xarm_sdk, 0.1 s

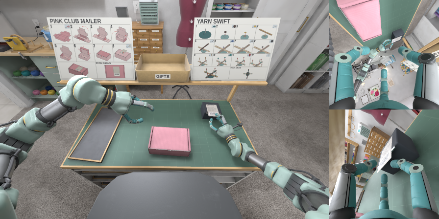R 632 -343 73, 97 25 -4, -4 0 -100, 37, tips 0 -28 145, 22 13 145, -22 13 145. L 479 89 307, 26 -68 -68, 95 30 6, 74, tips 0 45 147, 39 -23 146, -39 -23 147. Base. Head 0 46. Camera 106 0 705, 69 0 -72, 0 -100 0
right.set_servo_cartesian([632.0, -342.6, 73.0, -92.1, 0.7, -75.6])
right.set_gripper_position(221)
right.move_thumb(0.0, -27.8, 145.3)
right.move_index(22.2, 12.8, 145.2)
right.move_middle(-22.5, 13.0, 145.1)
left.set_servo_cartesian([478.8, 88.9, 307.5, 175.0, 46.7, 103.8])
left.set_gripper_position(440)
left.move_thumb(0.0, 44.8, 146.7)
left.move_index(38.8, -22.6, 146.4)
left.move_middle(-38.6, -22.5, 146.7)
base.move(0.0, 0.0, 0.0)
head.move(0.0, 46.0)

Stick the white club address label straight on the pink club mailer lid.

right.set_servo_cartesian([644.2, -340.1, 73.1, -92.2, 0.7, -75.6])
right.set_gripper_position(65)
right.move_thumb(0.0, -13.8, 140.3)
right.move_index(5.2, 2.8, 137.2)
right.move_middle(-5.5, 3.0, 137.1)
left.set_servo_cartesian([478.9, 88.9, 307.5, 175.0, 46.7, 103.8])
left.set_gripper_position(444)
left.move_thumb(0.0, 44.8, 146.9)
left.move_index(39.5, -22.3, 146.7)
left.move_middle(-39.2, -22.6, 146.6)
base.move(-0.1, 0.0, 0.0)
